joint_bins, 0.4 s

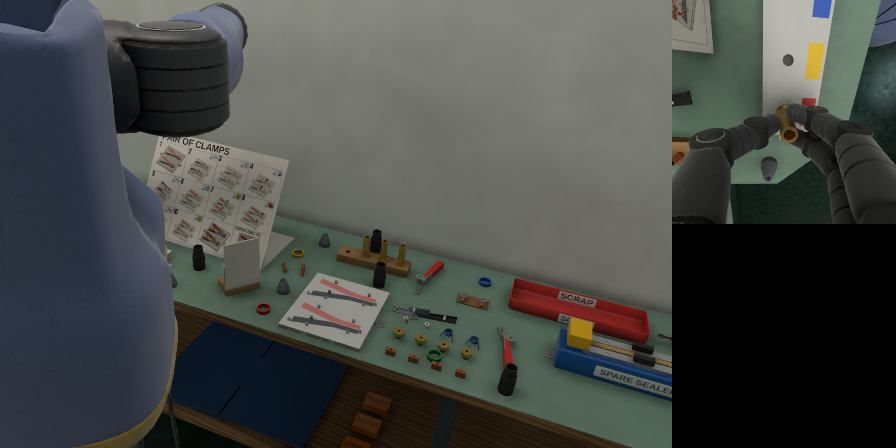R joints 87 8 -113 82 -65 2 16, 760 101 77, -5 4 -100, -86 51 6, 4, tips 0 -15 176, 15 11 177, -15 12 178. Torso joints 849. Base. Camera -673 -316 863, 85 -16 -49, -16 -99 6

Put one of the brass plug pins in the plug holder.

127 128 127 127 129 127 128 0 128 128 128 128 128 128 128 128 128 128 128 128 128
